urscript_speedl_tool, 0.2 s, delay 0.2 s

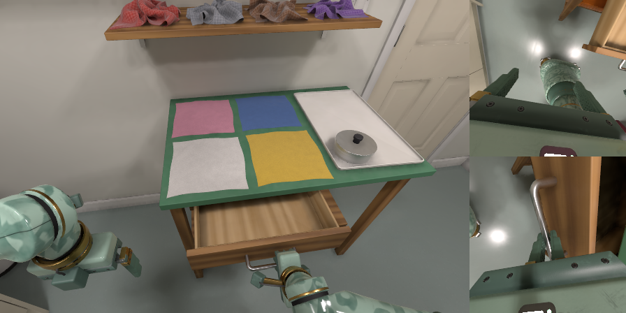R 122 643 221, -8 81 58, -12 -58 80, 12. L -251 460 138, 1 100 1, 99 -1 14, 110. Base. Head -8 45. Camera 1373, 0 71 71, 100 0 0

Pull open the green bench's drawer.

speedl(in_tool([-0.002, -0.074, -0.052, 0.00, 0.00, 0.00]), a=5) # right
rq_move(255) # right
speedl(in_tool([0.000, 0.000, 0.000, 0.00, 0.00, 0.00]), a=5) # left
rq_move(0) # left
set_base([0.000, 0.000, 0.00])
set_head([0.00, 0.00])
